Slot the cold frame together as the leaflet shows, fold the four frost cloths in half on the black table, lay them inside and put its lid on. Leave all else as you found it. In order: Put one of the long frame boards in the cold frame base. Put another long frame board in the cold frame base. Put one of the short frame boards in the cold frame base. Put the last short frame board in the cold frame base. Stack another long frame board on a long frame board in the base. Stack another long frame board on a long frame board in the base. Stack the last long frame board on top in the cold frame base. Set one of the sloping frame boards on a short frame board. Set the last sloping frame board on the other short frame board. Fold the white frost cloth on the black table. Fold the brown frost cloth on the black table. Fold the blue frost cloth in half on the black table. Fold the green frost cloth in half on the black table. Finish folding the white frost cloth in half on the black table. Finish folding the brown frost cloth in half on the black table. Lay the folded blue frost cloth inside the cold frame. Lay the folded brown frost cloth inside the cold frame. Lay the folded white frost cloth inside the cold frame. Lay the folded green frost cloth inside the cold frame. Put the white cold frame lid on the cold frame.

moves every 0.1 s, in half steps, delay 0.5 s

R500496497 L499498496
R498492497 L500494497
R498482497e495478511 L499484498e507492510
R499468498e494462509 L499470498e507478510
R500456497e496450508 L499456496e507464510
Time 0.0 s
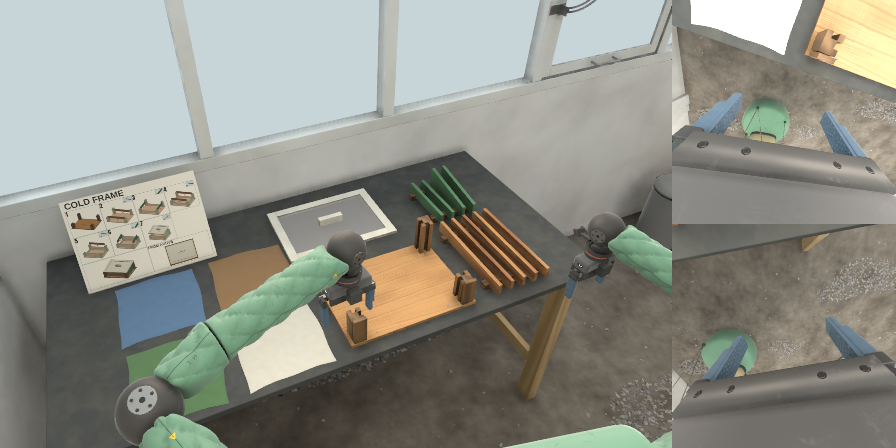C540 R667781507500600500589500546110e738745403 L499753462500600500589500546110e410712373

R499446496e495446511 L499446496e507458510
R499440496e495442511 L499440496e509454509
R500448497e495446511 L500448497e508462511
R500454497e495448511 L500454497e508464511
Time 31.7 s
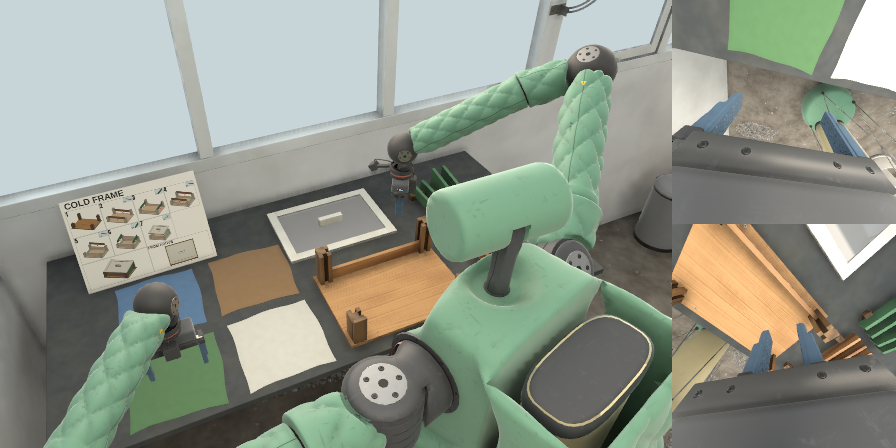C540 R543751564500600500518500598035e657639553 L402756429501600500593499538110e394700302

L489496441500490500500 B500500476
L491496440500490500500 B500500476
L493498439500490500500 B500500476
L492498441500490500500 B500500476
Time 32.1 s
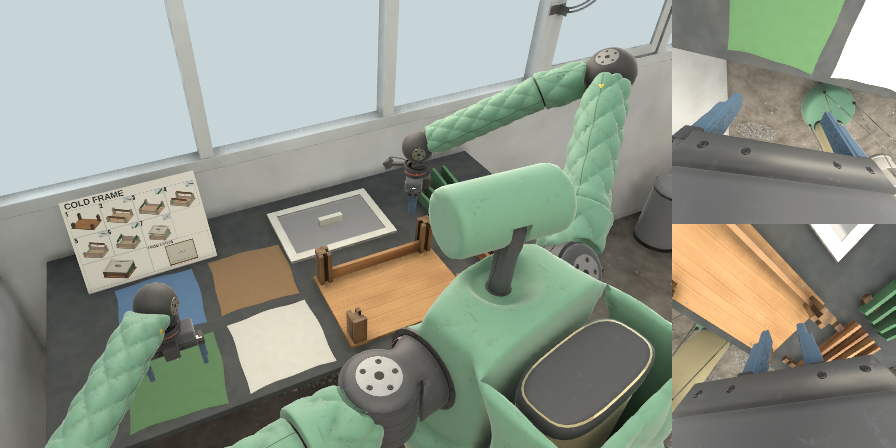C540 R554751566500600500524500597035e667639547 L402756428500600500593500538110e395699302

L493496443500490500500e532502452 B500500476
L493496446500490500500e530504453 B500500477
L492496449498492501500e528504457 B500500478
L493496453498492501500e525502462 B500500481
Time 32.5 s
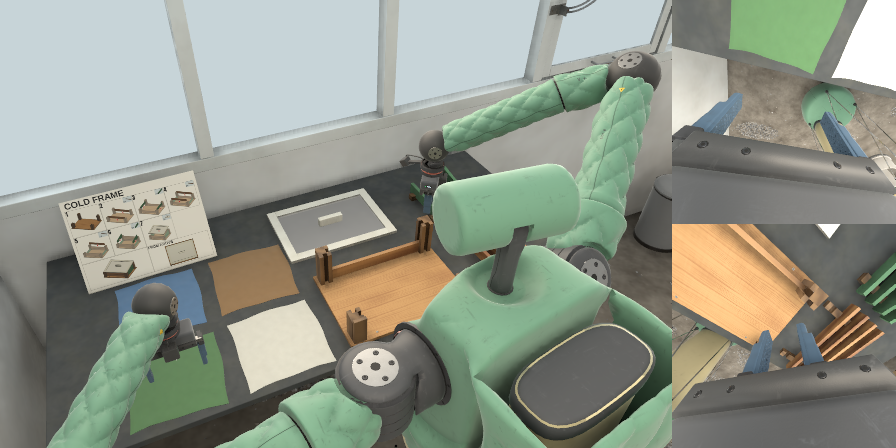C540 R566751567500600500531500595035e678639540 L402756428501600500592499538110e397699301

L494498455500492500500 B500500482
L495498459500492500500 B500500484
L497496465 B500500486
L497496472500496500500 B500500488
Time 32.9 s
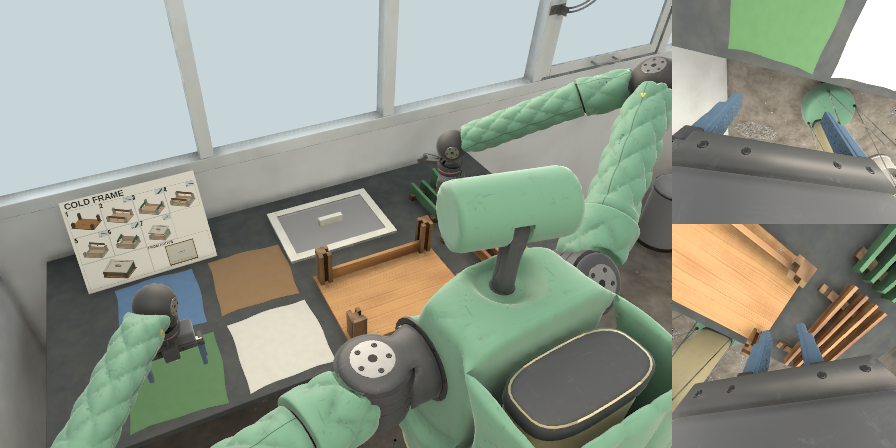C540 R578751567500600500537500593035e687639533 L402756428501600500592499539110e398699301

L498498477500496500500 B500500490
L498498484 B500500493
L500496490 B500500496
L501496494
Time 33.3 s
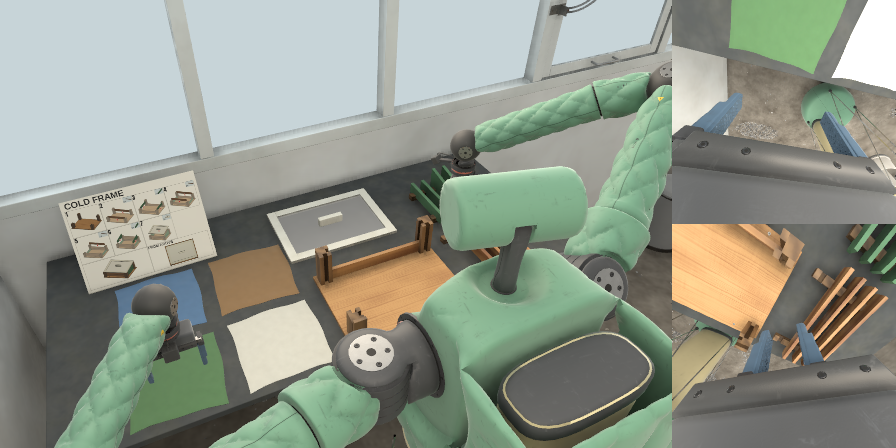C540 R587751566500600500542500591035e694639527 L402756428500600500592500539110e400699301

hold
hold
hold
hold
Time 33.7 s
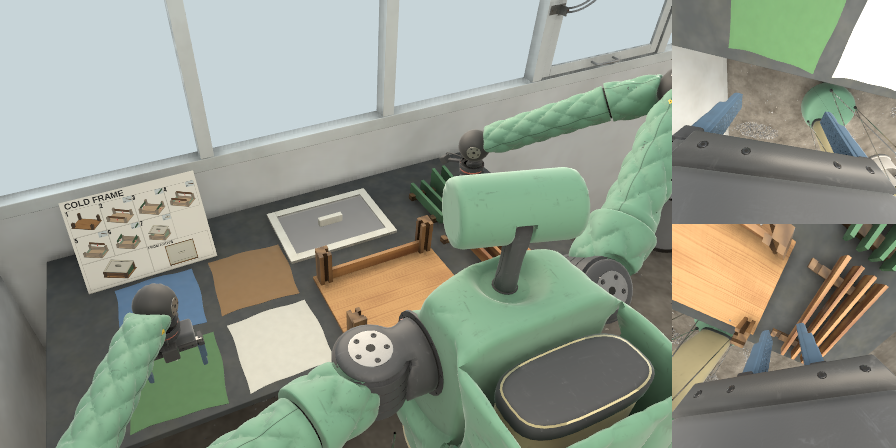C540 R591751566500600500544500590035e697639524 L402756428501600500592499538110e401699302

R504498499
R507496500
R508496501500502500500
R511496502
R515494504502504499500
R518494504e502494496
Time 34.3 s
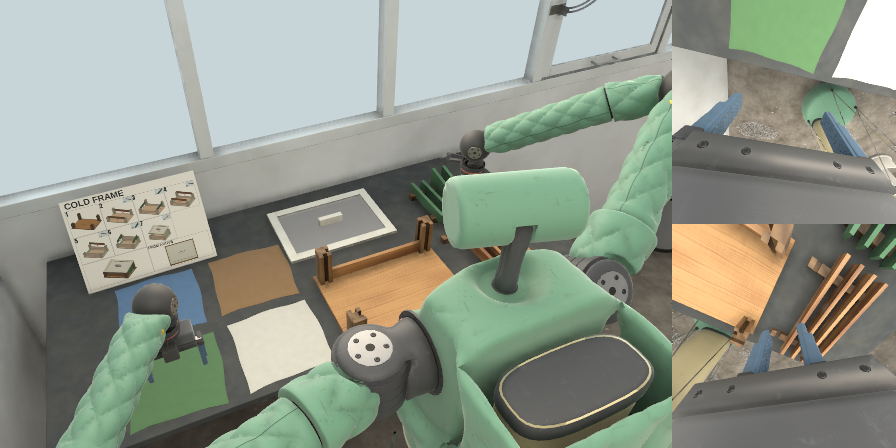C540 R591751566500600500544500590035e697639524 L402756428501600500592500538110e401699301

R521492505503504500500e498492494
R524492505503506500500
R524490505502506499500
R526492506502506499500
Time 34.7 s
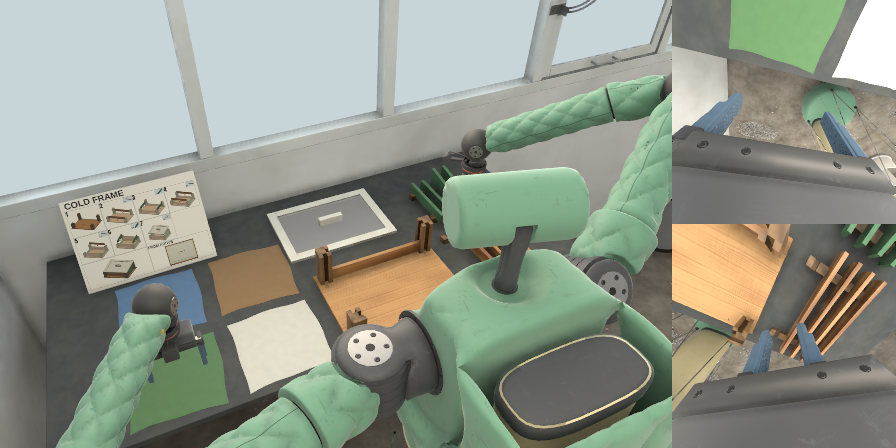C540 R593751566500600501546499589035e698639523 L402756428501600500592499538110e401699301

R530490508502506499500e507494490
R533490508502508499500e509492486
R533488508502508499500e514494485
R536490506503508500500e513496483
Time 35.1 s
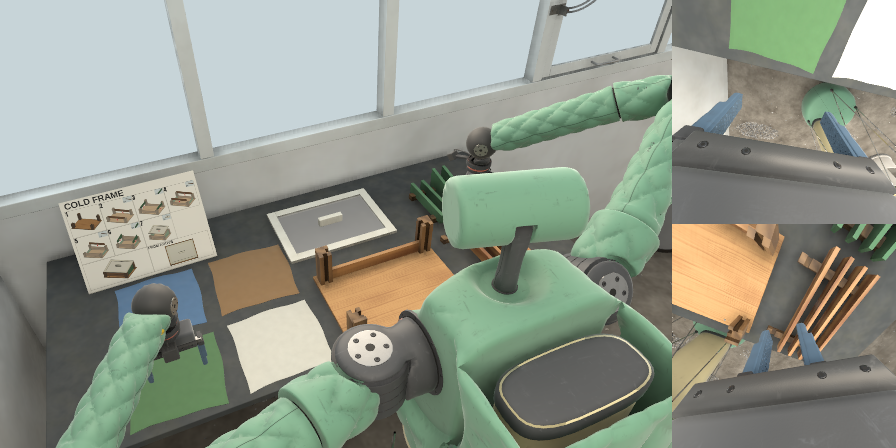C540 R597750567501600502549498587035e701638521 L402756428501600500592499538110e401699301

R537490507503510500500
R539490506502510499500
R542488507502510499500e516498481
R545488507504510499500e518496477
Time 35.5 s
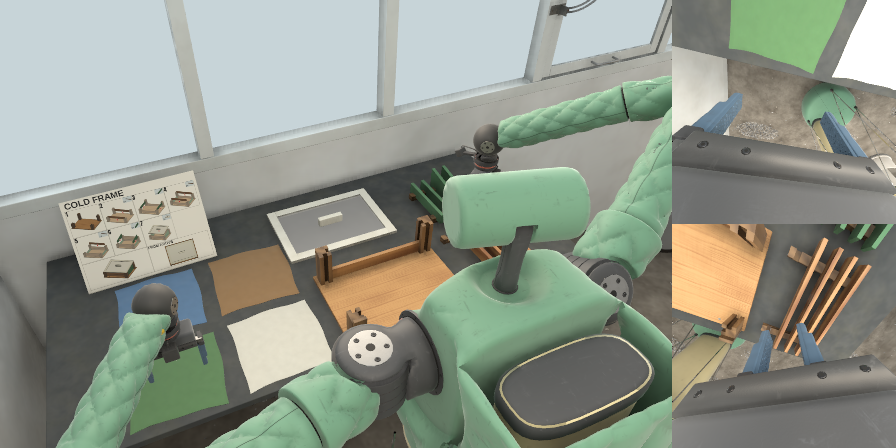C540 R602748569502600503553497585035e703638518 L402756428501600500592499538110e401699301

R544490506504512499500e519498479
R545490504503512500500e521502478
R548490505502512499500e522502476
R550490504502512499500e522506476
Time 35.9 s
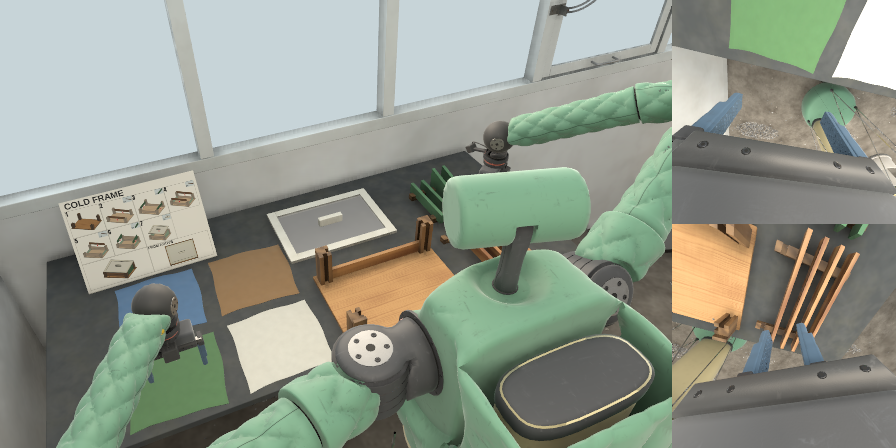C540 R611746571502600504559495581035e709638511 L402756428501600500592499538110e401699301

R548492502501514502500e524506475
R547494500501514502500e524510475
R547496500501514502500e524510475
R548496498501512502500e523512474
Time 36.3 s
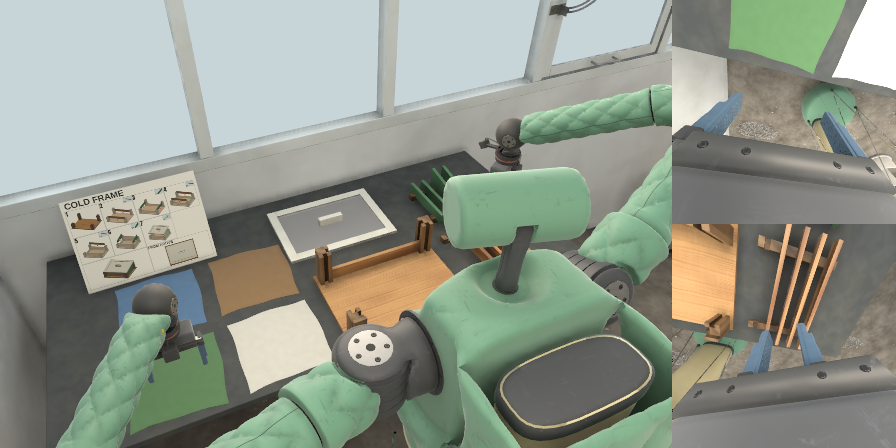C540 R620744572502600507565493575035e715638505 L402756428501600500592499538110e401699301

R548496498501512502500
R545500497501514502500
R544500496501514502500
R543502494500514503500
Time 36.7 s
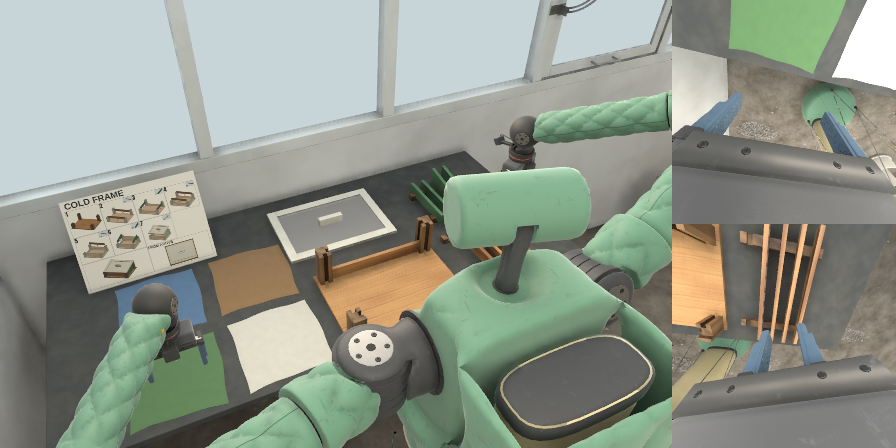C540 R629743573502600507573494569035e722641498 L402756428501600500592500538110e401699301

R540504493500512503500e525524477
R540506493500512503500e526530478
R537508493500512503500e525530480
R534510493500514503500e526536481
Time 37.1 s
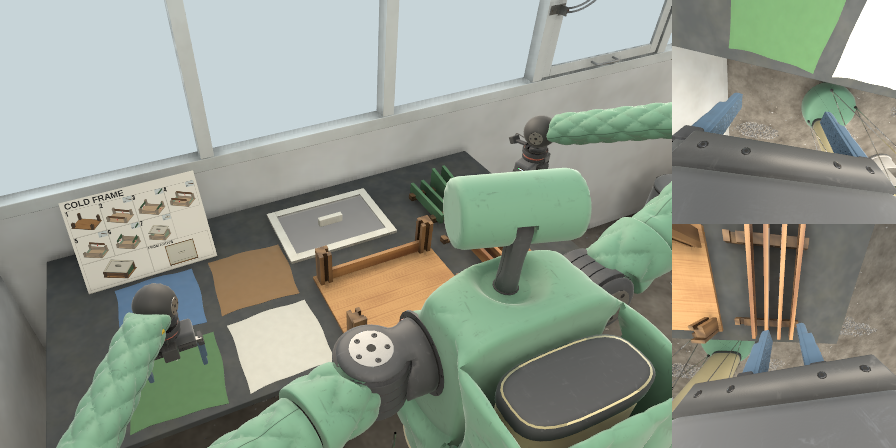C540 R638743572501600508579494561035e728645491 L402756428501600500592500538110e401699302

R530512491498512504500e524536482
R527514490498512504500e523538484
R526514491498512504500e523540484
R520516490499510506500e522546486
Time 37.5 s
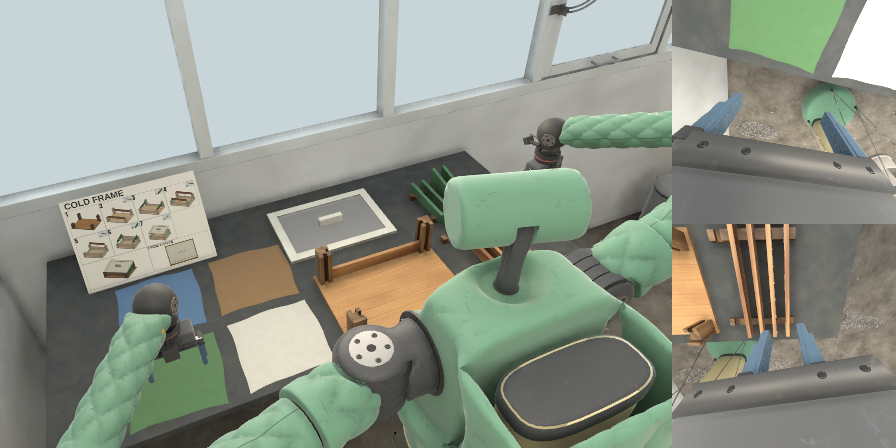C540 R646745571499600507584497554035e734650485 L402756428501600500592500538110e401699302

R516516491499508506500e520546490
R513520491498510504500e520550493
R510522490496510505500e516552495
R507520493496508505500e515552497
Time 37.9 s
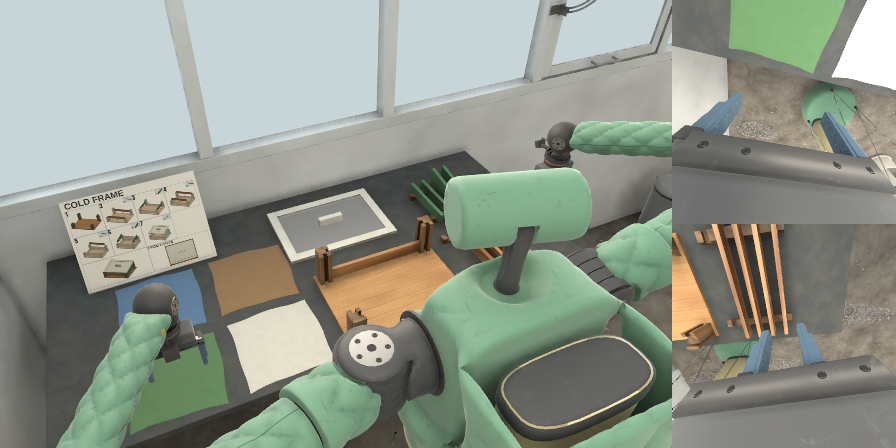C540 R652748570497600506589500546035e739657480 L402756428501600500592500538110e401699302

R504520492496506505500e513556501
R499522491496506505500e513552501
R494520492498506504500e510548503
R493522493498506504500e506552508
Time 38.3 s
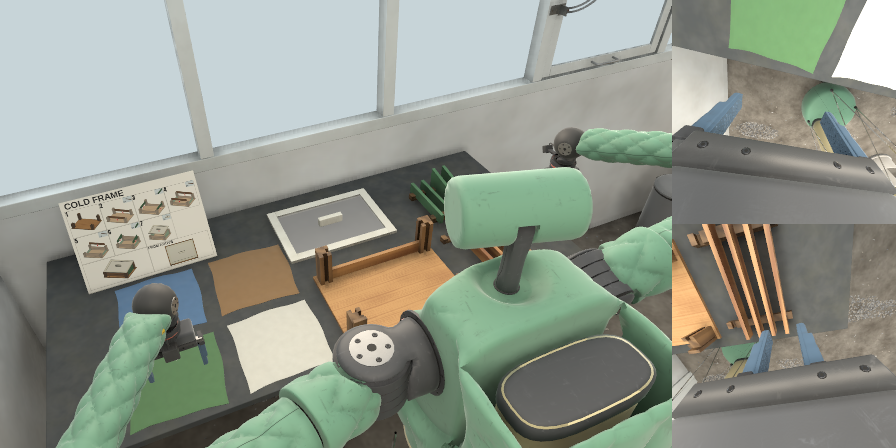C540 R654753568493600505592504540035e743666478 L402756428501600500592500538110e401699302

R489520495496506505500e505556511
R486520495496504505500e502552513
R482520496498504504500e501548514
R479520495497502502500e498546518
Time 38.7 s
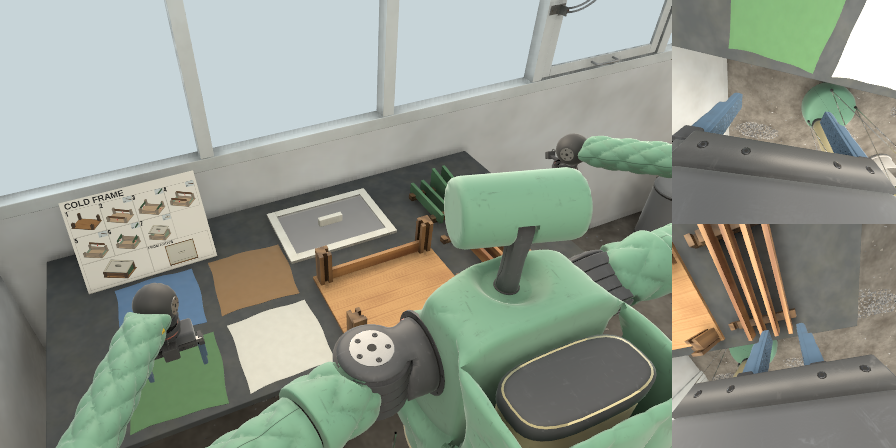C540 R654757567490599503593509536035e745675477 L402756428501600500592500538110e401699302

R478516496497502502500e498544518
R476518498495502504500e495544524
R474516499e493540525
R473514497497500502500e493538525
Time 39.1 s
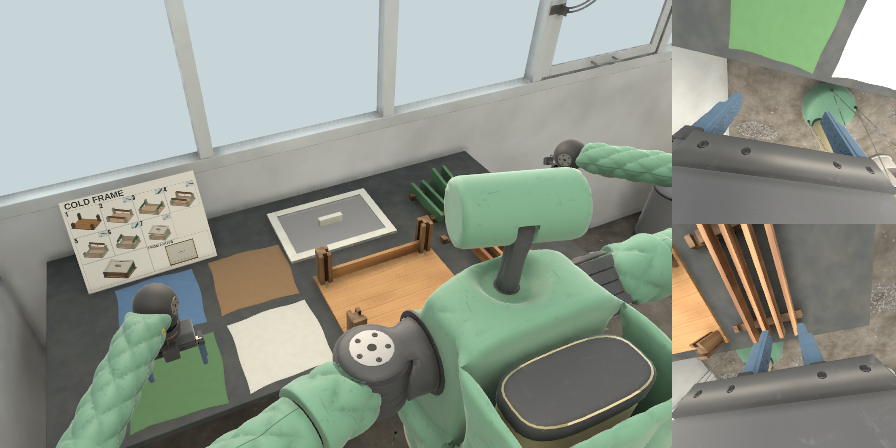C540 R651762566486599501594512532035e746684478 L402756428501600500592500538110e401699302

R470512497e490534524
R470510499498500501500e489530530
R470510499498500501500e488526531
R468508501e485526531
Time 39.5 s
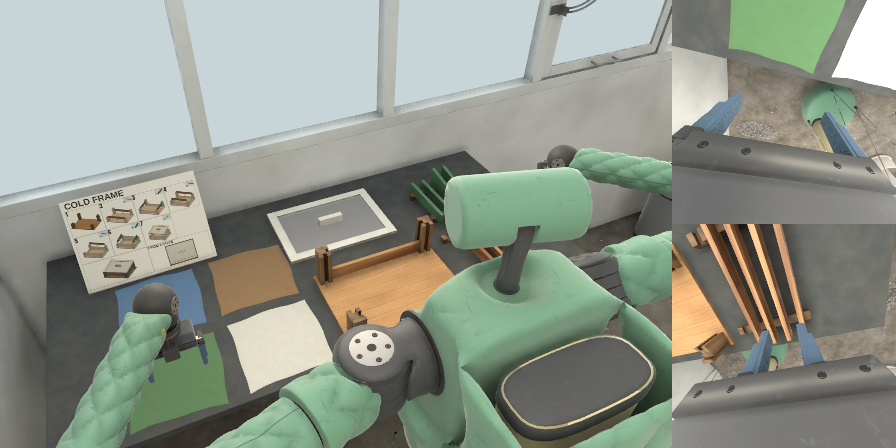C540 R646766566485599499594515531035e746692482 L402756428501600500592500538110e401698302

R470508499498498501500
R470506499
R471504501499498498500
R471502501e483520535
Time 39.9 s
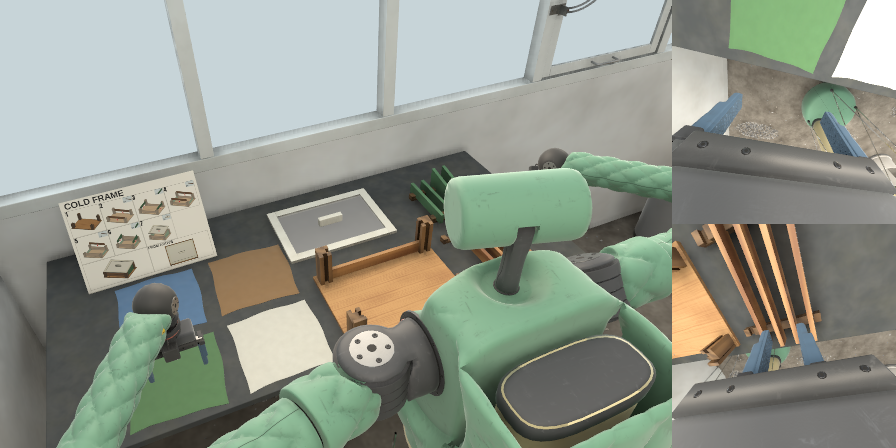C540 R640769567484599497594517530035e744698487 L402756428500600500592500538110e401699302

R471500501499498498500
R471498501499498498500
R471502501500498497500
R475498503500498497500e482510533
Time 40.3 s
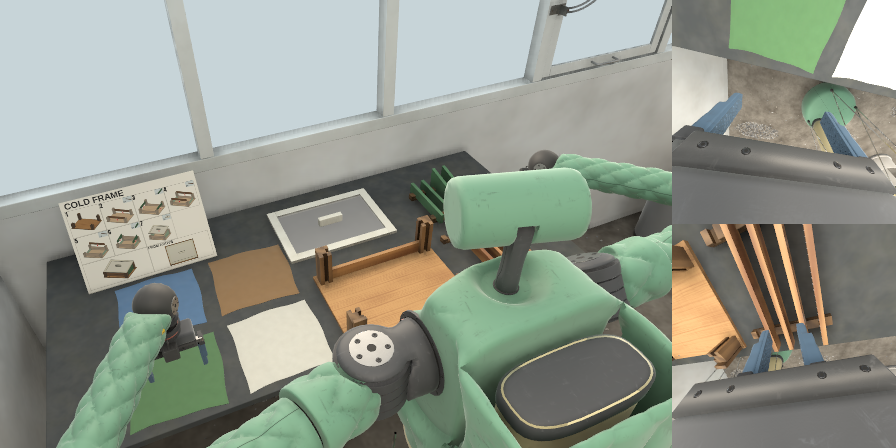C540 R634771567484599496593517531035e741702492 L402756428500600500592500538110e401699302

R475496503500498497500
R475492503500498497500
R475494503500496497500e480494534
R480496502502498496500e482476533
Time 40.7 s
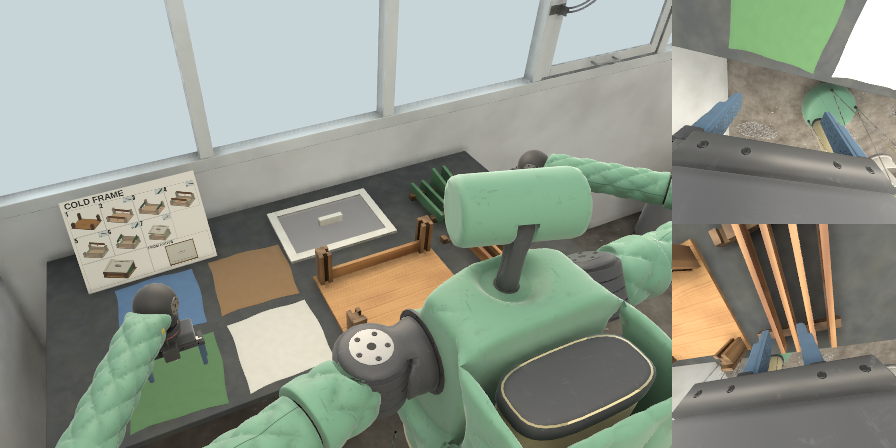C540 R628771568485599495593515533035e738706498 L402756428501600500592500538110e401698302

R481492504502498496500e482472533
R480492502501498494500e477482534
R478488504501498494500e477480536
R481490504502498496500
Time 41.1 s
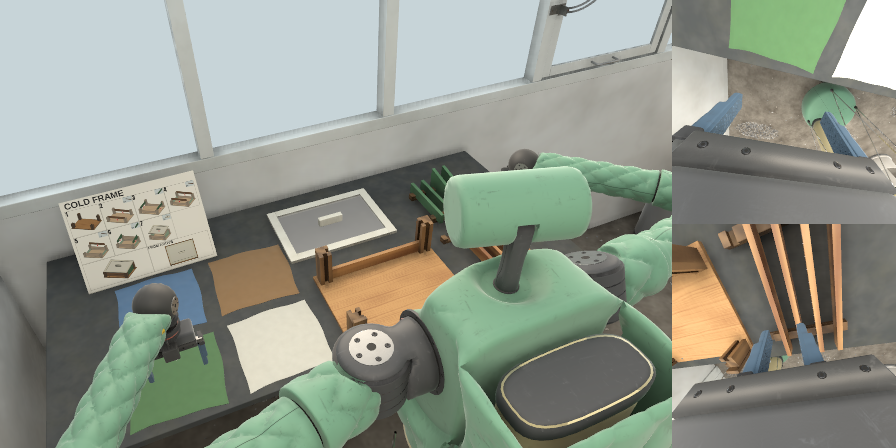C540 R622771569487599495593514534035e735706503 L402756428501600500592500538110e401698302

R487494502502498496500
R488494501502498496500e483492525
R490492503502498496500e485488523
R490490503502498496500e485490521
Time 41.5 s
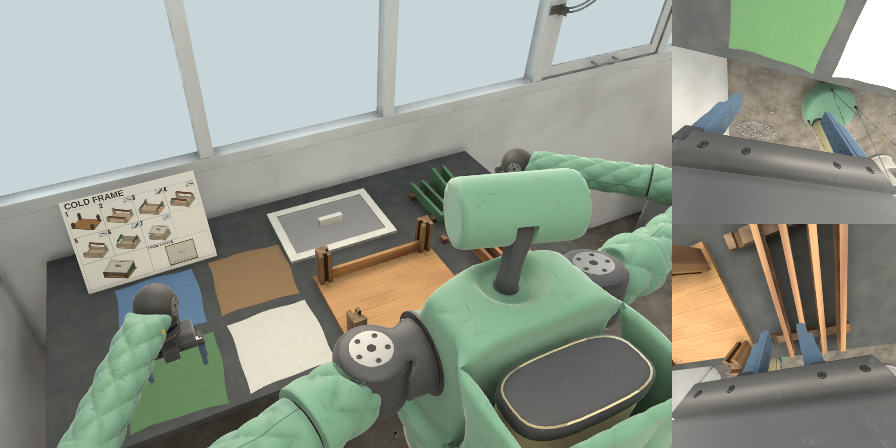C540 R618770570491599496593510536035e731702508 L402756428500600500592500538110e401699301

R491492501502498496500e485492521
R492492503502500496500e486488518 Le494494509
R494492502502500496500
R496494501
